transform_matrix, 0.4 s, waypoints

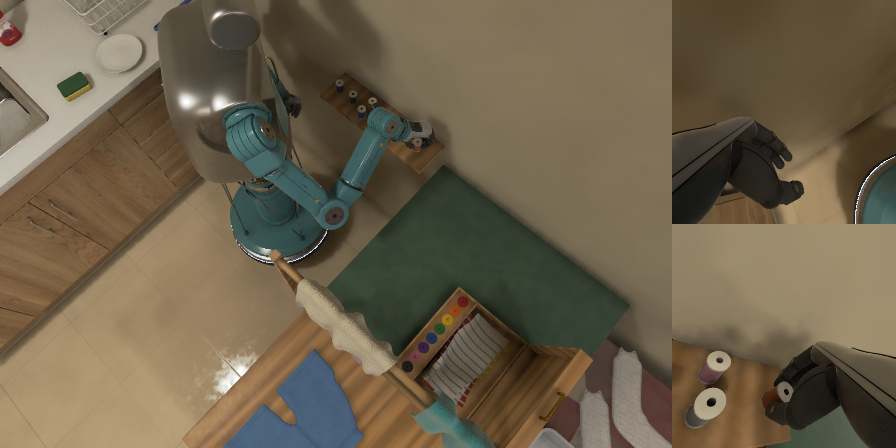R 515 -207 951, 7 -1 -100, 100 -2 7, 20, tips 15 28 124, 21 63 126, 4 62 125. L 163 293 512, -26 -21 -94, -72 -60 34, 30, tips 15 -24 124, 21 -69 125, 4 -69 125. Base. Camera 161 -876 2226, 4 35 -94, 97 -25 -6
right matrix: 0.016 0.998 0.068 0.515 1.000 -0.016 -0.006 -0.207 -0.005 0.069 -0.998 0.951; gripper: 0.020; thumb: 0.015 0.028 0.124; index: 0.021 0.063 0.126; middle: 0.004 0.062 0.125
left matrix: 0.638 -0.723 -0.264 0.163 -0.770 -0.603 -0.210 0.293 -0.007 0.337 -0.941 0.512; gripper: 0.030; thumb: 0.015 -0.024 0.124; index: 0.021 -0.069 0.125; middle: 0.004 -0.069 0.125
base: 0.000 0.000 0.000

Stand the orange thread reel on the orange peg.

right matrix: 0.112 0.991 0.070 0.508 0.994 -0.111 -0.011 -0.261 -0.003 0.070 -0.998 0.971; gripper: 0.005; thumb: 0.016 0.038 0.122; index: 0.020 0.056 0.124; middle: 0.004 0.059 0.124
left matrix: 0.638 -0.723 -0.264 0.163 -0.770 -0.603 -0.210 0.293 -0.007 0.337 -0.942 0.513
